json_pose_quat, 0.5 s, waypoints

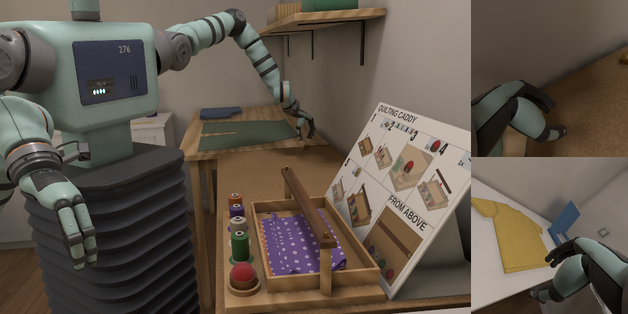R 400 -333 195, 25 -8 -97, 93 -26 26, 45, tips 13 10 105, 18 68 105, 3 68 105. L 229 702 85, 0 -1 -100, -43 -90 1, 32, tips 13 -17 104, 18 -62 105, 3 -62 105. Base. Camera 793 -541 424, -56 78 -29, 82 57 -7
{"right": {"position": [0.400, -0.333, 0.195], "rotation": [0.107, 0.790, 0.598, 0.078], "gripper": 0.045, "thumb": [0.013, 0.010, 0.105], "index": [0.018, 0.068, 0.105], "middle": [0.003, 0.068, 0.105]}, "left": {"position": [0.229, 0.702, 0.085], "rotation": [0.004, 0.976, -0.219, 0.000], "gripper": 0.032, "thumb": [0.013, -0.017, 0.104], "index": [0.018, -0.062, 0.105], "middle": [0.003, -0.062, 0.105]}, "base": [0.000, 0.000, 0.000]}

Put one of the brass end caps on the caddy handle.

{"right": {"position": [0.400, -0.333, 0.196]}, "left": {"position": [0.176, 0.818, 0.046], "rotation": [0.001, 0.980, -0.197, -0.002]}}
